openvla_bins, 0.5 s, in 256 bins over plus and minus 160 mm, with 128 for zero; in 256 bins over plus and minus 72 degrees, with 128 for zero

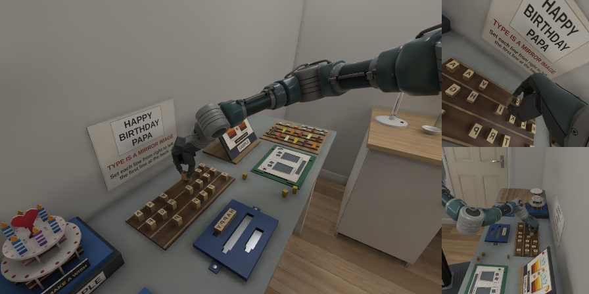R -114 82 681, 0 87 49, -81 -29 52, 8, tips 15 30 124, 15 62 125, 7 44 65, -10 40 58, -21 40 52. Base. Camera 1284, 1 -87 -49

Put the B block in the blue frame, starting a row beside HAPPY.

215 152 77 124 129 121 0 128 128 128 128 128 128 128 129 126 128 128 127 128 129 127 128 128 128
